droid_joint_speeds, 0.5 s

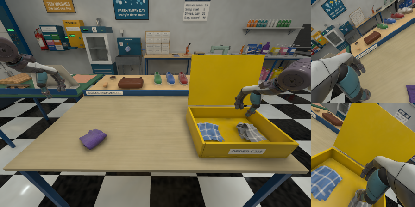R joints 144 76 -110 107 75 -58 35, 746 -454 176, 1 0 -100, 100 1 1, 45, tips 21 26 153, 33 91 155, 9 91 154. L joints 148 71 -108 91 -95 62 -158, 799 520 253, 0 0 -100, -100 0 0, 60, tips 21 -18 153, 34 -98 155, 9 -98 155. Torso joints 366. Base. Head 0 32. Camera 247 0 519, 85 0 -52, 0 -100 0

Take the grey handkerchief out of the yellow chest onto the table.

[-0.12, 0.07, -0.02, 0.07, -0.18, 0.07, 0.18, 0.70, 0.000, 0.007, 0.000, 0.000, -0.008, 0.000, 0.000, -0.008, 0.000, 0.00, 0.00, 0.00, 0.00, 0.00, 0.00, 0.00, 0.50, 0.000, 0.000, 0.000, 0.000, 0.000, 0.000, 0.000, 0.000, 0.000, 0.000, 0.000, 0.000, 0.000, 0.00, 0.00]
